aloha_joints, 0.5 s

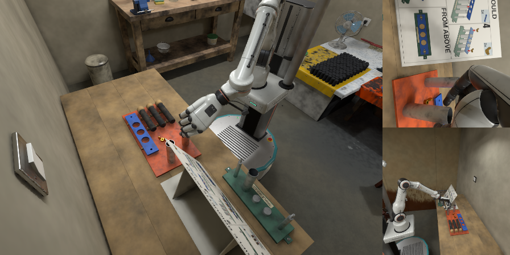R joints -22 14 116 -90 40 43, 662 71 122, 20 -62 -76, 95 31 0, 24, tips 22 35 177, 22 99 179, 9 61 105, -14 57 94, -30 55 85. Torso joints 466. Base. Camera 1067 513 782, -47 -48 -74, -74 68 3
[-0.382, 0.239, 2.031, -1.572, 0.697, 0.757, 0.18, 0.022, 0.035, 0.177, 0.022, 0.099, 0.179, 0.009, 0.061, 0.105, -0.014, 0.057, 0.094, -0.030, 0.055, 0.085, 0.466, 0.000, 0.000, 0.000]

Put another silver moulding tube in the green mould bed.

[-0.382, 0.239, 2.031, -1.571, 0.697, 0.756, 0.02, 0.022, 0.041, 0.177, 0.022, 0.086, 0.178, 0.009, 0.062, 0.105, -0.014, 0.058, 0.093, -0.030, 0.055, 0.084, 0.466, 0.000, 0.000, 0.000]
